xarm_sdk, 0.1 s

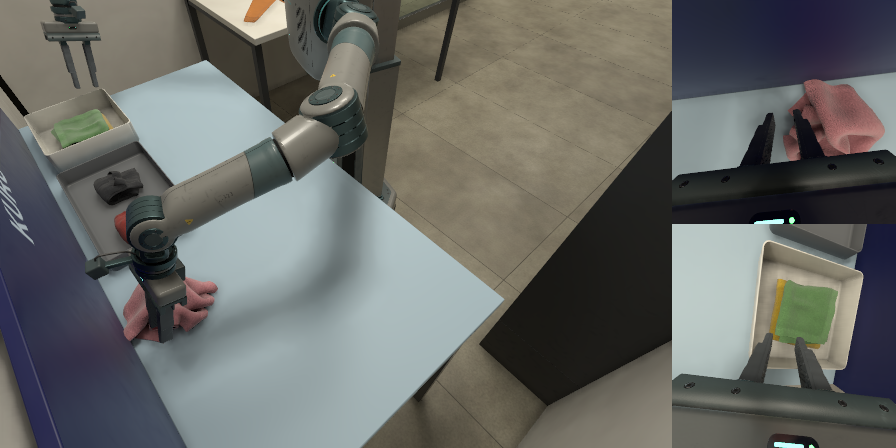R 756 -191 137, 21 28 -94, 93 22 28, 37. L 718 662 63, 31 14 -94, 27 -96 -5, 31. Base. Camera 546 1077 765, -28 -55 -79, -89 45 0
right.set_servo_cartesian([755.6, -190.8, 136.6, 163.6, -12.4, 107.1])
right.set_gripper_position(247)
left.set_servo_cartesian([718.4, 661.8, 63.3, -176.8, -19.5, 14.7])
left.set_gripper_position(204)
base.move(0.0, 0.0, 0.0)

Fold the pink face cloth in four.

right.set_servo_cartesian([755.5, -191.0, 136.7, 163.6, -12.6, 107.1])
left.set_servo_cartesian([726.3, 662.6, 49.5, -179.1, -20.1, 23.0])
